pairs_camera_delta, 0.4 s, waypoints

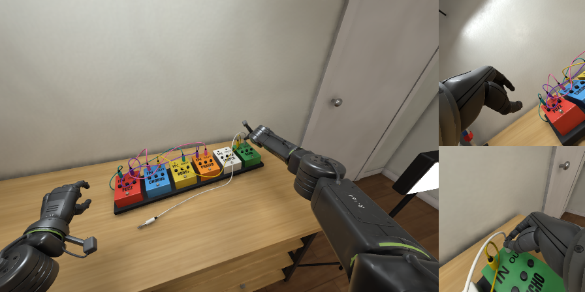R 138 -38 874, -49 28 82, 72 -40 57, 0, tips 14 33 105, 14 46 106, 5 37 54, -8 34 49, -18 33 44. L -350 128 456, -19 10 98, 15 99 -7, 15, tips 13 -20 104, 13 -59 105, 6 -37 62, -9 -34 55, -18 -33 50. Base. Head -20 35. Camera 575, 0 -82 -57

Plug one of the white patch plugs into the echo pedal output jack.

R: position x=-3 y=+7 z=+5 rotation rx=-0.6 ry=+0.0 rz=-0.2 thumb thumb_x=+0 thumb_y=+16 thumb_z=-6 index index_x=+2 index_y=-17 index_z=-7 middle middle_x=+0 middle_y=+1 middle_z=-1 ring ring_x=-1 ring_y=+2 ring_z=-1 little little_x=+0 little_y=+1 little_z=-1 | L: position x=+0 y=+0 z=+1 rotation rx=-0.1 ry=+0.0 rz=+0.0 grip=-1 thumb thumb_x=+0 thumb_y=+0 thumb_z=+0 index index_x=+0 index_y=+0 index_z=+0 middle middle_x=+0 middle_y=+0 middle_z=+0 ring ring_x=+0 ring_y=+0 ring_z=+0 little little_x=+1 little_y=+0 little_z=-1 | base forward=+0 left=+0 turn_left=+0.0
